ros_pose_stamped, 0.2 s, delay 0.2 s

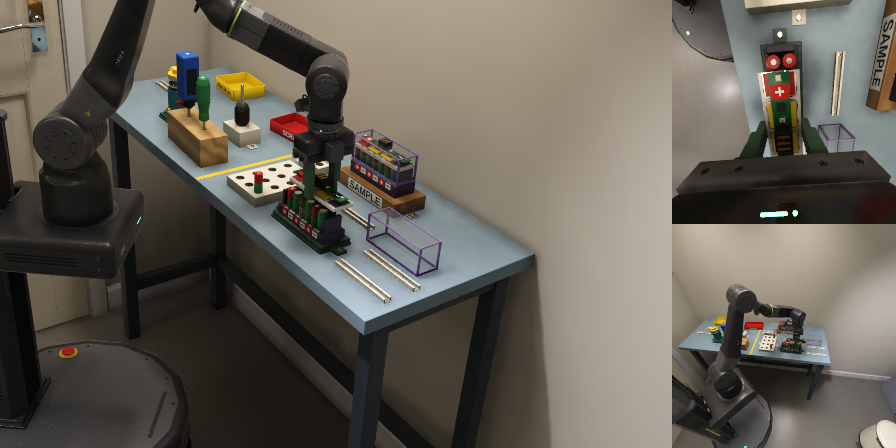R 578 -89 110, 0 0 -100, 77 63 0, 46. Base. Camera 628 -1509 849, -1 87 -50, 100 5 7
pose: {position: {x: 0.5779, y: -0.0890, z: 0.1098}, orientation: {x: 0.427, y: 0.904, z: -0.002, w: 0.001}}
gripper: {position: 0.0458}
base: {forward: 0.0000, left: 0.0000, turn_left: 0.000}

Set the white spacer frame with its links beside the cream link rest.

pose: {position: {x: 0.6273, y: -0.1664, z: 0.1100}, orientation: {x: 0.427, y: 0.904, z: -0.002, w: 0.002}}
gripper: {position: 0.0380}
base: {forward: 0.0000, left: -0.0001, turn_left: 0.000}
